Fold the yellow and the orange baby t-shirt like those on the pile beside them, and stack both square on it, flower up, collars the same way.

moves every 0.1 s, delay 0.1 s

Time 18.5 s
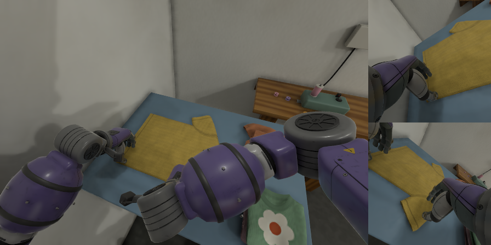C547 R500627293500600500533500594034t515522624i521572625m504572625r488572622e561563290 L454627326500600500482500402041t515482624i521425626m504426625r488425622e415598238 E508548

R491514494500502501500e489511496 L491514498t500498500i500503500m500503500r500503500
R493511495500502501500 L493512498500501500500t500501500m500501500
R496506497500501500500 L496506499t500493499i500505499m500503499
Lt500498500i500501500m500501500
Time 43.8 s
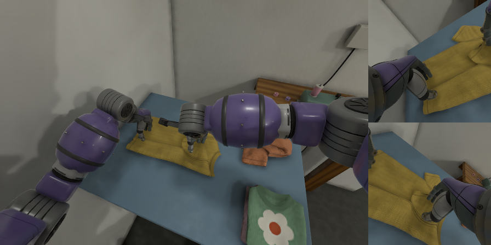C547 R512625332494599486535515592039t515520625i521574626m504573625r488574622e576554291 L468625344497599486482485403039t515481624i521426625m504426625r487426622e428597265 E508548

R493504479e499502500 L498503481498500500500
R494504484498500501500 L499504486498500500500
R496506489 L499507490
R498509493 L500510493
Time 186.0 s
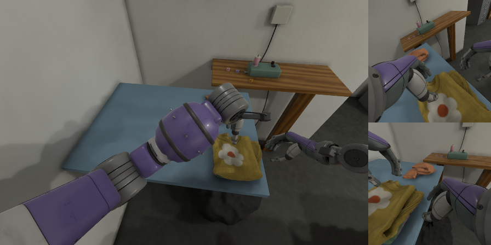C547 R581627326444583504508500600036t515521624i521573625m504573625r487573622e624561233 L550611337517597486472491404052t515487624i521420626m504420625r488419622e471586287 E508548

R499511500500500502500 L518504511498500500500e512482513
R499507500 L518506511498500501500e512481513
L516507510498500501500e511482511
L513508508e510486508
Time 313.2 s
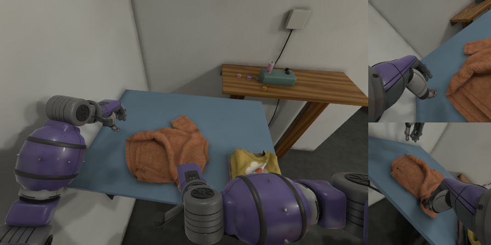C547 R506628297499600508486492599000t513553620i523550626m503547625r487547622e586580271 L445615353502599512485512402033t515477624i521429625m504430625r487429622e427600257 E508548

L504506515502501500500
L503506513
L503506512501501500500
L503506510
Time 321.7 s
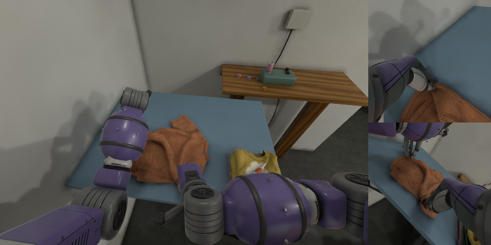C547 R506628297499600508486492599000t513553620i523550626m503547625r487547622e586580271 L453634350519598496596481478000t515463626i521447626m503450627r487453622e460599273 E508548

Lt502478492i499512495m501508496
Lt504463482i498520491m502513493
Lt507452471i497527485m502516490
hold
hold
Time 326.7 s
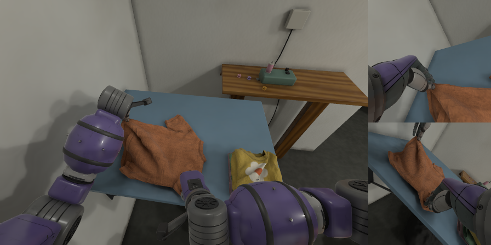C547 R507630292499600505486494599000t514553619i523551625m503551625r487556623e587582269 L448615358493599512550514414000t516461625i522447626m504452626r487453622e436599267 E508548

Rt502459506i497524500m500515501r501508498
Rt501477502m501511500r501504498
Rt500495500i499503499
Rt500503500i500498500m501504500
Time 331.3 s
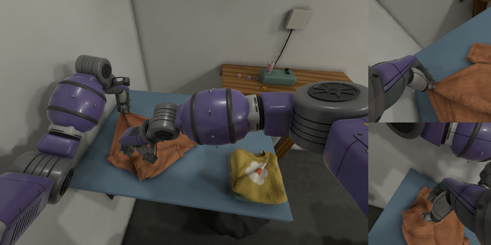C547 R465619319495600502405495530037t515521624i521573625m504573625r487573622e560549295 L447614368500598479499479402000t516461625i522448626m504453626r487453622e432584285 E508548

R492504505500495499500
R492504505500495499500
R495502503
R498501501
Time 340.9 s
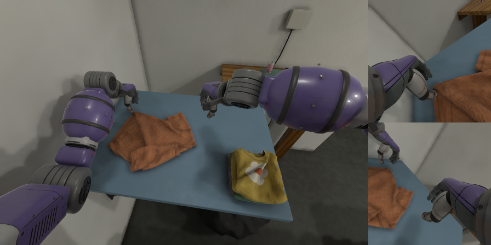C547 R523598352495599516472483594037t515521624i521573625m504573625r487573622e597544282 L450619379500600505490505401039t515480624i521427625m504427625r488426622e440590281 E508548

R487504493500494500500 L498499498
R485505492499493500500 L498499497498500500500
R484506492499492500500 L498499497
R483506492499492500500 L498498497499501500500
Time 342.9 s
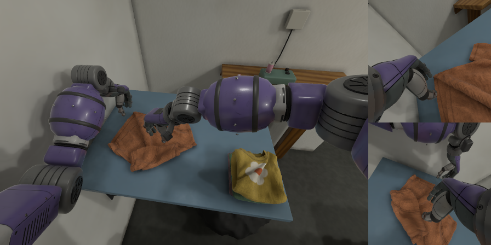C547 R481614334496600503417495556037t515521624i521573625m504573625r487573622e571545294 L445616371499600493488493401039t515480624i521427625m504427625r488426622e436589281 E508548

R482507495498493498500 L498499497499500500500
R483506496498493499500 L498499497499500501500
R484505496499493499500 L498498498498500501500
R487504497499494499500 L499499498
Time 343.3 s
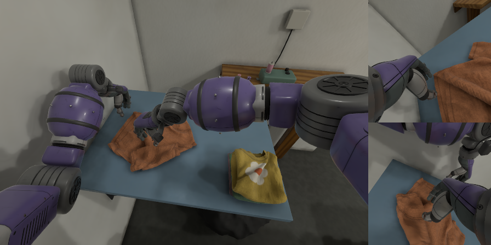C547 R473617332499600501411499546037t515521624i521573625m504573625r487573622e562547296 L444616370499600491488490401039t515480624i521427625m504427625r488426622e435589281 E508548

R489504497499495499500 L499499498
R494503499
R498501500
R500500500
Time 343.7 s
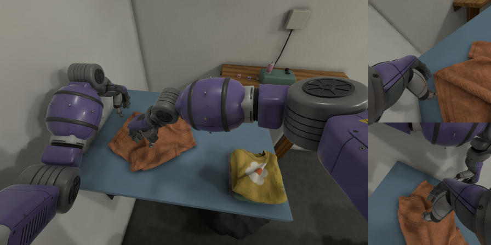C547 R470618332500600500409500542037t515521624i521573625m504573625r487573622e558548296 L444615369498599490488490401039t515480624i521427625m504427625r488426622e435589281 E508548

hold
R499500500
R496500500500498499500e494496502 L500500502
R493501499499497498500 L501500503
R490502499499496497500 L501499505
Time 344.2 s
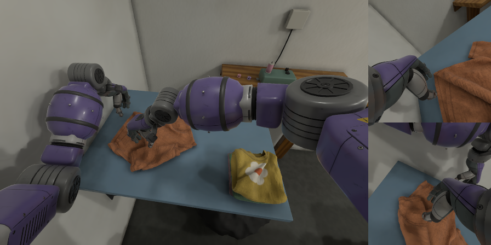C547 R468618331501600499408501540037t515521624i521573625m504573625r487573622e556546296 L444615370498599490488490401039t515480624i521427625m504427625r488426622e435589282 E508548

R489503499499496497500e484507499 L501499506
R487505499499495496500e482511497 L501499507
R487507499499494496500e480512497 L501499507
R487508499499493496500e479511496 L501498507
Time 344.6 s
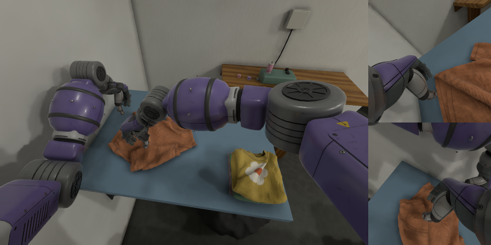C547 R464620331506600498406507533037t515521624i521573625m504573625r487573622e549550295 L444615373498599490488490401039t515480624i521427625m504427625r488426622e436587284 E508548

R488509498499493496500e478511495 L501499507
R490510498499493496500e479511495 L501498507
R492511497498493496500e480511494 L501499507
R494512497498495496500e482511494 L501500505
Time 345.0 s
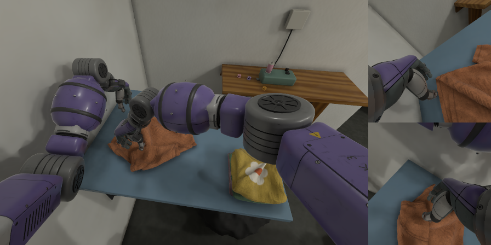C547 R460624330512599497404513523037t515521624i521573625m504573625r487573622e540555293 L445614375498599490488490401039t515480624i521427625m504427625r488426622e437585286 E508548

R495512498499496496500e484510494 L500499505
R496514498500497497500e487511494
R497513498500497498500e489510494
R498511498500498498500e490508494 L501499500
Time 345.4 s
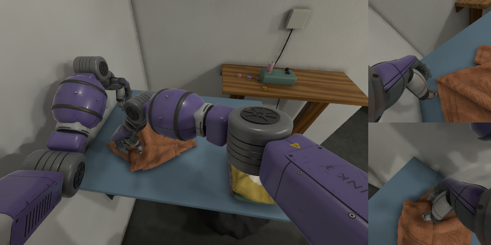C547 R458629329517598497403517518037t515521624i521573625m504573625r487573622e534559290 L445614377498599490488490401039t515480624i521427625m504427625r488426622e437584287 E508548

R499510498500499498500e492507494
Re496504497
R500502500
hold
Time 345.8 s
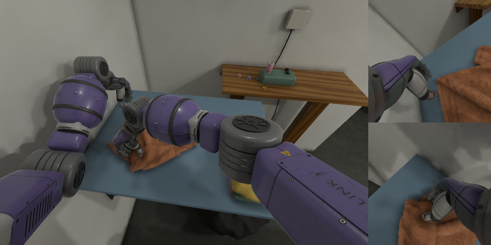C547 R458632328519598497403519517037t515521624i521573625m504573625r487573622e532561289 L445614377498599490488490401039t515480624i521427625m504427625r488426622e437584287 E508548

hold
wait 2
Rt500504500i500497500m500495500r500495500
hold
R500500500500500501500t500504500i500497500m500495500r500495500
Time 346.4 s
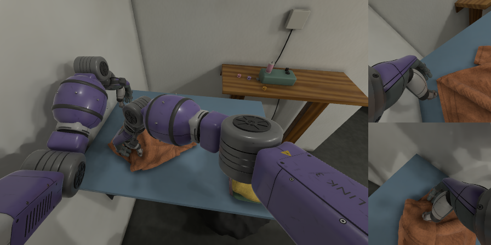C547 R458632329519598497403519517031t515523624i521571625m504569625r487570622e532561289 L445614377498599490488490401039t515480624i521427625m504427625r488426622e437584287 E508548

Rt500504500i500497500m500495500r500495500
R501500500i500497500m500495500r500495500
R501500500500500501500t500503500i501497500m500495500r500495500
Rt500504500i501497500m500495500r500495500
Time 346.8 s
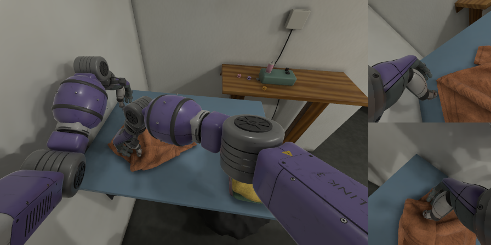C547 R458632329517598497403518517023t515527624i521567625m504563625r487564622e533561289 L445614377498599490488490401039t515480624i521427625m504427625r488426622e437584287 E508548

Ri500497500m500495500r500495500
R500500499500500501500t499504500i500497500m500495500r500495500
Rt499504500i500497500m500495500r500495500
R501500500t500504500i500497500m500495500r500495500
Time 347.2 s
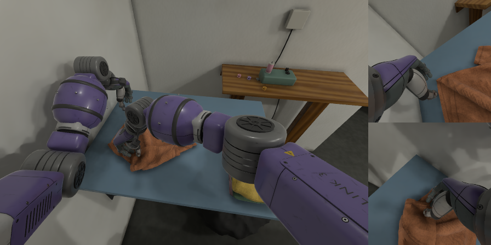C547 R458632328516599497403516517013t515532624i521564625m504557625r487558622e534562289 L445614377498599490488490401039t515480624i521427625m504427625r488426622e437584287 E508548

Rt500504500i500496500m500495500r500495500
R501500500500500501500t500504500m500495500r500495500
Rt500504500i500496500m500495500r500495500
R501501500t500504500i500496500m500494499r500495500
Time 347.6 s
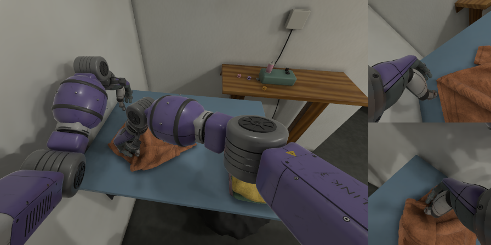C547 R459632329515599497403516517004t515536624i521559625m504551626r487552622e535562289 L445614377498599490488490401039t515480624i521427625m504427625r488426622e437584287 E508548

R501501500501499501500t500504500i500496500r500495500
Rt500504500i500496500m500497500
R501500500500500501500t500505500i500496500
Rt500505500i500496500
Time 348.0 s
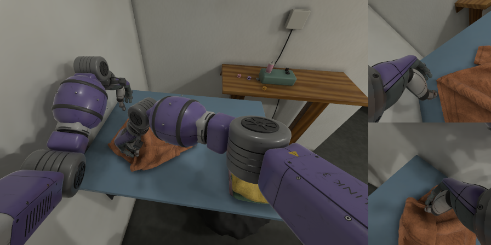C547 R459632329514599498402514517000t515540625i521555625m504547626r487547622e536562290 L445614377498599490488490401039t515480624i521427625m504427625r488426622e437584287 E508548

Rt500506500i500495500
Rt500506499
Rt500506499i500494499
Rt501510496i499494498m500496498
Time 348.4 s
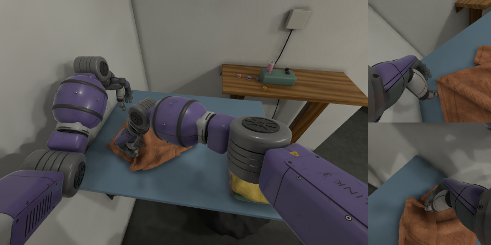C547 R459632329514599497402514517000t515542625i522552626m504548626r487547622e536562290 L445614377498599490488490401039t515480624i521427625m504427625r488426622e437584287 E508548

Rt503526488i498486493m501491495
Rt505540477i497478488m502487492
Rt507543473i498474486m502486491
Ri498474486
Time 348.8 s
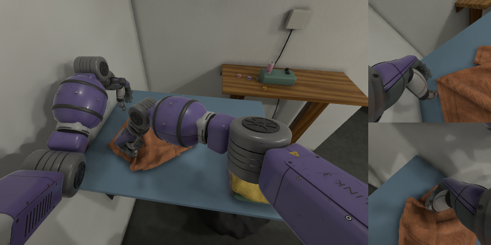C547 R459632329514599497402514517000t514548623i521552626m503547625r487547622e536562290 L445614377498599490488490401039t515480624i521427625m504427625r488426622e437584287 E508548

Rt508538475
R501499499 Lt500502500i500498500m500498500r500497500
R502495499501502501500
R503491498501503502500 Lm500498500r500498500
R503489497500504503500
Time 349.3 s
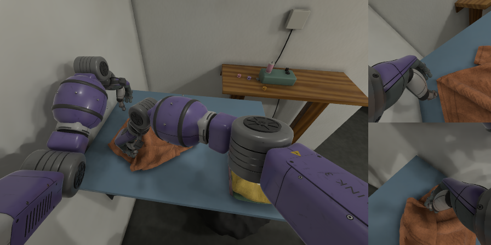C547 R459631328513599498403513519000t514549623i522552626m504547625r487547622e539562290 L445614377499599490488490401042t515482624i521425625m504425625r488424622e437584287 E508548

R504488497500504503500m502487492
R505487496500504503500e517500502
R505487495501505503500e518504500
R506488495501505503500t501494502i499499500m500504500r500504500
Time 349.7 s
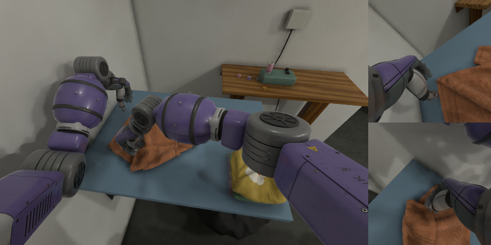C547 R461626327509600498403509524000t514549623i522552626m504547625r487547622e547562291 L445614377499599490488490401042t515482624i521425625m504424625r488424622e437584287 E508548

R506488495501506503500
R507488495501507502500t501495501
R507490493501508502500t501502499i499494498m500500499
R508491492501509502500t501507497i499493497m501498499
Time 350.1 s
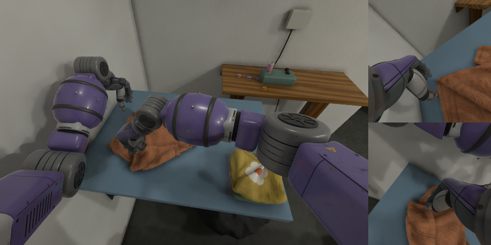C547 R463621325505600499406505534000t514544624i521553626m504550625r487551622e554562292 L445614377499599490488490401042t515482624i521425625m504424625r488424622e437584287 E508548

R508491491501509502500t502512495i499491496m501497498
R508491490501510502500t502510496i500492497
R508491490501510502500t501506497i500494498m500498499
R509492490501510502500t501501499i500497499m499500500
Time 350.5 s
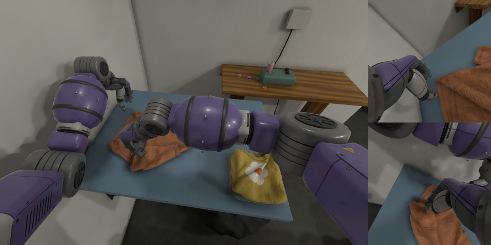C547 R467617321501600500411501546000t514545624i522552626m504550625r487551622e561562291 L445614377499599490488490401042t515482624i521425625m504424625r488424622e437584287 E508548

R510493489501511502500i500498499 L499500499
R509494488501511502500 L499501496
R509495488501511502500 L498501493
R509496488501510502500 L498501490500500501500
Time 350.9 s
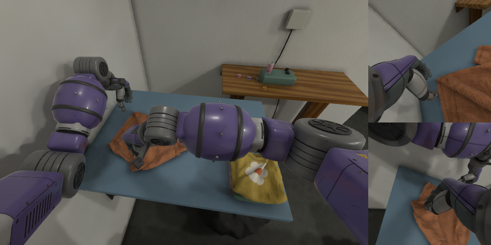C547 R470614316498600502420497560000t514544623i522552626m503550625r487551622e566565289 L445614376498599490488490401042t515482624i521425625m504424625r488424622e437585286 E508548

R510497488501511502500 L497501489501500501500
R509499488501511501500t500502499e506507496 L497502488501500501500
R508501488500511500500e504506496 L497502486501500501500
R507503488500510500500m501499500 L497502485501501501500
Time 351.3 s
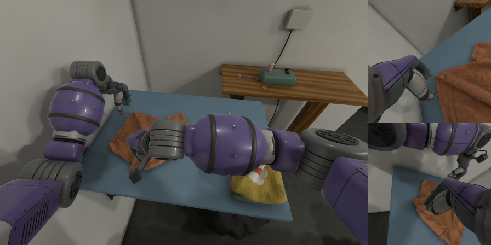C547 R474613311496600504430495571000t514544623i522552626m503550625r487551622e569568287 L443615371497600491488491401042t515482624i521425625m504424625r488424622e435589281 E508548

R507504488500510500500 L497502484501501501500
R508506488500510500500 L497504483501500501500
R507506489500510500500 L497503482501500501500
R507507489500509499500 L496503482501500502500
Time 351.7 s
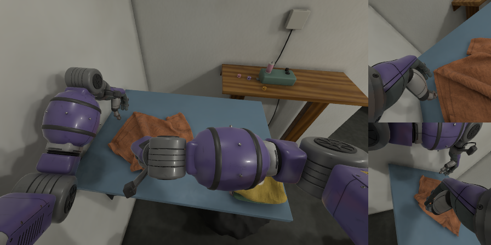C547 R477615306496600504442494581000t514544623i522552626m504550625r487551622e570573284 L442616364495600493488493401042t515482624i521425625m504424625r488424622e432593274 E508548

R506507489500509499500 L496502482
R506508490500508500500t500502499 L497503481501500501500
R505508490500508500500 L497503481501500501500
R505508491500508500500 L497503482501499502500
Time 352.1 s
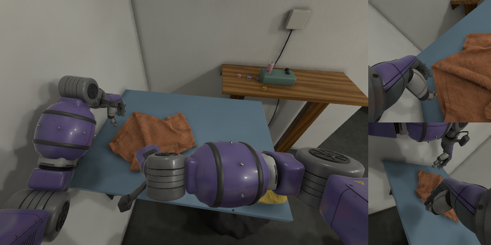C547 R480618302497600505452494588000t514544623i522552626m504550625r487551622e569578281 L441617356493600495488494401042t515482624i521425625m504424625r488424622e430597267 E508548

R504508491500507500500 L497502483
R504508492500506500500e498505497 L498502483500500501500
R504508493500505499500 L498502484501500501500
R503507494500505499500 L498502485
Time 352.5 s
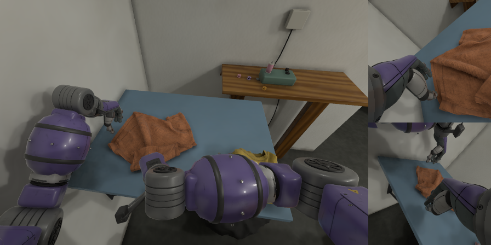C547 R482621298497600505461494592000t514544623i522552626m504550625r487551622e569580279 L440618349491600496489495401042t515482624i521425625m504424625r488424622e428599260 E508548

R502506495500504500500 L498502486501499501500
R501503497 L499502487
L499502489500500501500
L499502490500500501500
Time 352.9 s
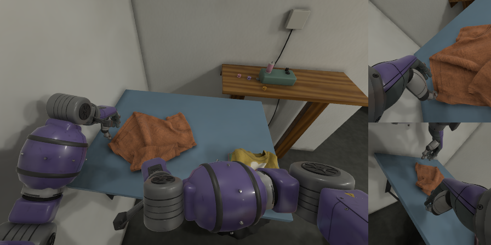C547 R483623297498600505465494594000t514544623i522552626m504550625r487551622e568582278 L439619344490599497490496401042t515482624i521425625m504424625r488424622e427601255 E508548

L499501492
R500500500
hold
hold
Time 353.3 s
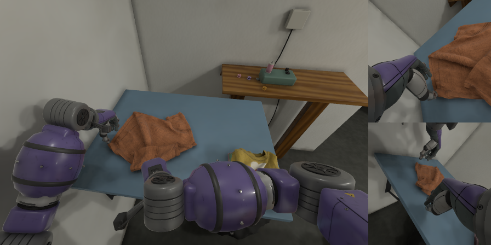C547 R483623297498600505465494594000t514544623i522552626m504550625r487551622e568582278 L439619341489599498490497401042t515482624i521425625m504424625r488424622e426601253 E508548

hold
R500498504499500500500 L500501500
R501497508t500498500i500502500m500503500r500504500 L500503499499501500500
R501495511499499499500t500486501i501512501m499514501r500509500 L500504499
R501495512499498499500t500475501i502522501m500523500r500519501 L500504499499501499500
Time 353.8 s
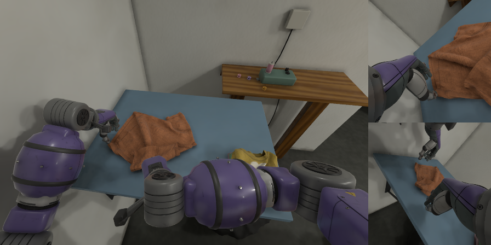C547 R483622299498600504465495594000t514543623i522553626m504551625r487553622e569580279 L439620341489599497489496401042t515482624i521425625m504424625r488424622e426601252 E508548

R500495514499498500500t500476501i500522500m500518500r500521500 L500505499499501499500
R501496515498499500500i498514499m500514499 L500506499498501499500
R501496516498499499500m500506500r500508499 L500506499498501499500
R501496518498498499500 L500506499498501499500
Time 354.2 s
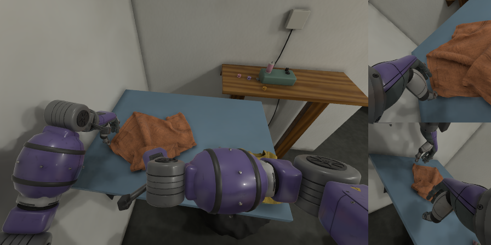C547 R483620305499600502463498593042t514518624i522576626m504574625r487574622e569578281 L439622340491599495488494401042t515482624i521425625m504424625r488424622e426601252 E508548

R500497520498498499500t501500500e501489507 L500506498498501499500
R501499521498498499500i500499500e500489507 L500507498498501499500
R500500523498498499500t501501500e499491507 L500507499498501499500
R500502524497498499500e497492506 L500508499498501499500
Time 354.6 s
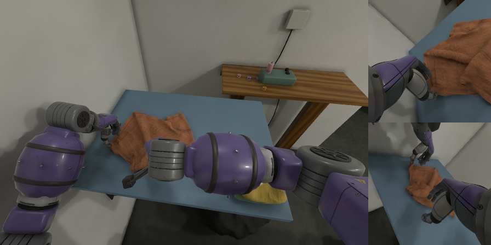C547 R484619313501600499460501592044t515517624i521576626m504575625r487576621e569574283 L439625340492599492486491401042t515482624i521425625m504424625r488424622e426601252 E508548

R500503525497498499500e495492506 L500507499498501499500
R500503526497498499500 L500508499499501499500
R500505525496498499500 L500509499499501499500
R499505523497498499500 L500507499
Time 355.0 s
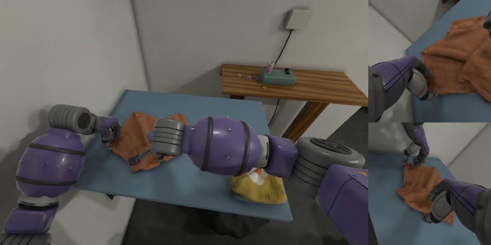C547 R484621323503600494458507590043t515518624i521576626m504575625r487576621e566571286 L439628339493599490484489402042t515482624i521425625m504424625r488424622e426601251 E508548

R499505519497498498500 L500507499499500500500
R499506516497498498500 L500507499
R499508513 L500507499499501500500
R499509510499499500500 L500506499
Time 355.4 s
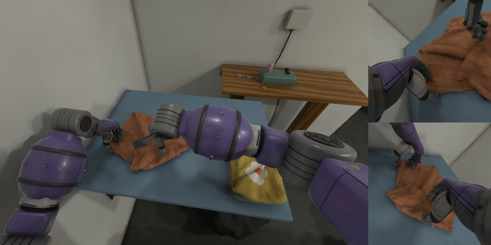C547 R483623331505599489455512589043t515518624i521576626m504575625r487576621e562569287 L439631339493599489484488402042t515482624i521425625m504424625r488424622e426602251 E508548

R499512508 L500506499499501499500
R498513506499500499500 L500505500
R498515504 L500505500499500500500
R499515503 L500505500
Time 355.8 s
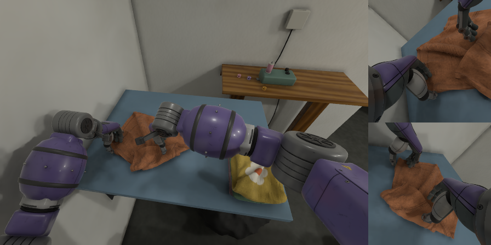C547 R482628334506599488455514588043t515518624i521576626m504575625r487576621e559571287 L439633338494599488483487402042t515482624i521425625m504424625r488424622e426602250 E508548

R500514502 L500504500
R500511502500500500500 L500505499499500500500
R499507501 Li500498501m500499500
hold
